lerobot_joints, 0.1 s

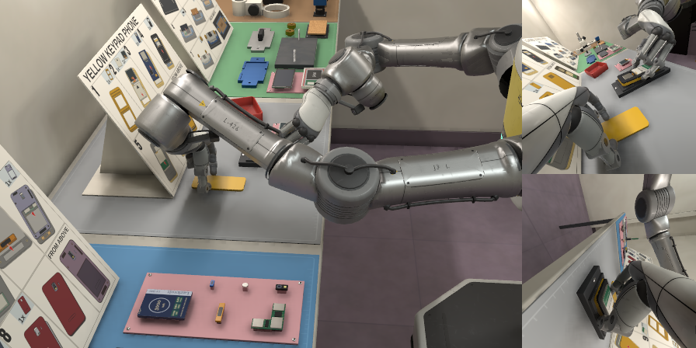R joints 67 44 -62 129 34 -61 0, 611 27 26, 74 3 -67, 1 100 6, 26, tips 14 22 134, 16 79 135, 7 49 67, -11 46 60. L joints 80 34 -42 53 107 -94 -48, 742 130 8, -18 -3 -98, -2 100 -3, 24, tips 15 -23 123, 18 -77 124, 7 -49 67, -11 -47 60. Torso joints 453. Base. Camera 467 1249 740, 13 -84 -53, -99 -13 -4
{"right_j1.pos": 66.9, "right_j2.pos": 44.0, "right_j3.pos": -61.7, "right_j4.pos": 129.4, "right_j5.pos": 33.8, "right_j6.pos": -61.3, "right_j7.pos": -0.3, "right_grip.pos": 25, "right_thumb_x.pos": 13.9, "right_thumb_y.pos": 22.0, "right_thumb_z.pos": 133.9, "right_index_x.pos": 16.2, "right_index_y.pos": 78.7, "right_index_z.pos": 135.1, "right_middle_x.pos": 6.8, "right_middle_y.pos": 48.8, "right_middle_z.pos": 67.4, "right_ring_x.pos": -10.9, "right_ring_y.pos": 46.2, "right_ring_z.pos": 60.2, "left_j1.pos": 80.1, "left_j2.pos": 34.2, "left_j3.pos": -42.3, "left_j4.pos": 53.2, "left_j5.pos": 106.6, "left_j6.pos": -94.4, "left_j7.pos": -48.2, "left_grip.pos": 23, "left_thumb_x.pos": 15.1, "left_thumb_y.pos": -22.7, "left_thumb_z.pos": 122.6, "left_index_x.pos": 17.9, "left_index_y.pos": -77.2, "left_index_z.pos": 124.3, "left_middle_x.pos": 6.5, "left_middle_y.pos": -49.2, "left_middle_z.pos": 67.4, "left_ring_x.pos": -11.2, "left_ring_y.pos": -47.0, "left_ring_z.pos": 60.5, "t1.pos": 453.2, "forward.pos": 0.0, "left.pos": 0.0, "turn_left.pos": 0.0}

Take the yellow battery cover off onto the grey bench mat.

{"right_j1.pos": 66.9, "right_j2.pos": 44.0, "right_j3.pos": -61.7, "right_j4.pos": 129.5, "right_j5.pos": 33.8, "right_j6.pos": -61.3, "right_j7.pos": -0.2, "right_grip.pos": 10, "right_thumb_x.pos": 15.9, "right_thumb_y.pos": 50.0, "right_thumb_z.pos": 125.9, "right_index_x.pos": 19.9, "right_index_y.pos": 50.8, "right_index_z.pos": 127.2, "right_middle_x.pos": 6.8, "right_middle_y.pos": 48.3, "right_middle_z.pos": 67.2, "right_ring_x.pos": -10.8, "right_ring_y.pos": 45.3, "right_ring_z.pos": 60.8, "left_j1.pos": 79.8, "left_j2.pos": 34.2, "left_j3.pos": -42.3, "left_j4.pos": 53.5, "left_j5.pos": 106.4, "left_j6.pos": -94.1, "left_j7.pos": -48.2, "left_grip.pos": 9, "left_thumb_x.pos": 17.6, "left_thumb_y.pos": -38.7, "left_thumb_z.pos": 118.6, "left_index_x.pos": 19.9, "left_index_y.pos": -61.2, "left_index_z.pos": 118.3, "left_middle_x.pos": 6.5, "left_middle_y.pos": -49.2, "left_middle_z.pos": 67.4, "left_ring_x.pos": -11.2, "left_ring_y.pos": -47.0, "left_ring_z.pos": 60.4, "t1.pos": 453.2, "forward.pos": 0.1, "left.pos": 0.0, "turn_left.pos": 0.0}
